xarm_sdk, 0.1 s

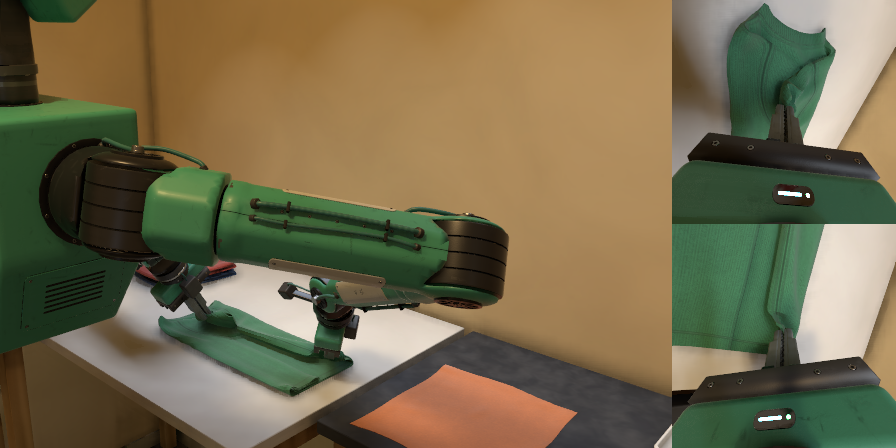R 537 -148 34, 37 40 -84, 74 41 53, 3. L 459 141 50, 53 1 -85, 85 0 53, 2. Base. Camera -361 -970 631, 71 64 -28, 67 -74 1
right.set_servo_cartesian([536.6, -148.5, 33.6, 147.8, -8.4, 124.3])
right.set_gripper_position(20)
left.set_servo_cartesian([459.4, 141.3, 50.0, 147.8, -0.4, 89.9])
left.set_gripper_position(18)
base.move(0.0, 0.0, 0.0)

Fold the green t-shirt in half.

right.set_servo_cartesian([535.1, -148.3, 30.6, 146.5, -5.8, 127.5])
right.set_gripper_position(42)
left.set_servo_cartesian([455.6, 141.9, 39.0, 146.1, -0.3, 89.9])
left.set_gripper_position(0)
